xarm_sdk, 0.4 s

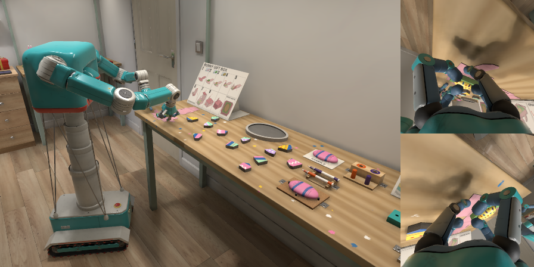R 521 -34 22, -12 46 -88, -22 85 48, 6, tips 0 0 123, 19 0 91, 0 19 91, -19 0 91. L 421 143 26, 24 -40 -88, -21 87 -45, 6, tips 0 0 123, 19 0 91, 0 -20 91, -20 0 91. Base. Camera 513 -1501 615, 12 90 -42, 99 -13 1
right.set_servo_cartesian([521.5, -33.7, 22.4, 151.4, -0.2, -165.4])
right.set_gripper_position(41)
right.move_thumb(0.0, -0.2, 123.5)
right.move_index(19.2, 0.0, 91.0)
right.move_middle(0.0, 19.3, 91.0)
right.move_ring(-19.3, 0.0, 91.1)
left.set_servo_cartesian([420.9, 142.8, 26.2, -153.1, 7.4, -163.0])
left.set_gripper_position(40)
left.move_thumb(0.0, -0.3, 123.2)
left.move_index(19.4, 0.0, 90.6)
left.move_middle(0.0, -19.6, 91.0)
left.move_ring(-19.5, 0.0, 91.3)
base.move(0.0, 0.0, 0.0)

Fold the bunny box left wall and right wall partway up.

right.set_servo_cartesian([518.1, -28.6, 7.3, 152.7, 0.0, -165.3])
right.set_gripper_position(43)
right.move_thumb(0.0, 0.2, 123.3)
right.move_index(19.1, 0.0, 91.3)
right.move_middle(0.0, 19.8, 91.0)
right.move_ring(-19.4, 0.0, 91.2)
left.set_servo_cartesian([425.1, 137.0, 10.6, -154.2, 7.2, -163.4])
left.set_gripper_position(39)
left.move_thumb(0.0, -0.4, 123.2)
left.move_index(19.5, 0.0, 90.5)
left.move_middle(0.0, -19.6, 90.9)
left.move_ring(-19.6, 0.0, 91.2)
base.move(-0.1, 0.0, 0.0)
